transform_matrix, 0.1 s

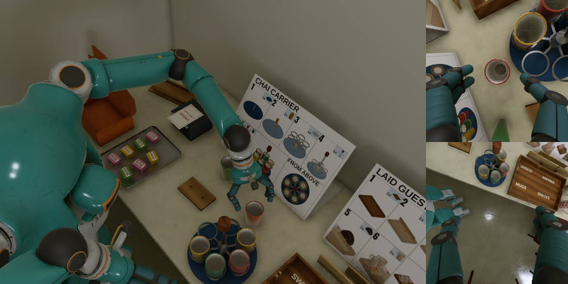R 305 -206 1109, 33 26 -91, 90 -38 22, 126, tips 0 -75 146, 12 74 147, -12 74 147. L 538 152 857, 28 -23 -93, -90 -40 -17, 81, tips 0 50 145, 12 -49 147, -12 -48 146. Base. Camera 476 -507 1894, -6 64 -76, 99 11 1
right matrix: 0.292 0.896 0.334 0.305 0.887 -0.385 0.256 -0.206 0.358 0.221 -0.907 1.109; gripper: 0.126; thumb: 0.000 -0.075 0.146; index: 0.012 0.074 0.147; middle: -0.012 0.074 0.147
left matrix: 0.331 -0.903 0.276 0.538 -0.889 -0.396 -0.231 0.152 0.318 -0.169 -0.933 0.857; gripper: 0.081; thumb: 0.000 0.050 0.145; index: 0.012 -0.049 0.147; middle: -0.012 -0.048 0.146
base: 0.000 0.000 0.000

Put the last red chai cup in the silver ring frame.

right matrix: 0.293 0.896 0.334 0.306 0.887 -0.385 0.256 -0.206 0.358 0.221 -0.907 1.109
left matrix: 0.350 -0.892 0.285 0.539 -0.879 -0.418 -0.229 0.157 0.323 -0.171 -0.931 0.848; gripper: 0.082; middle: -0.012 -0.049 0.146
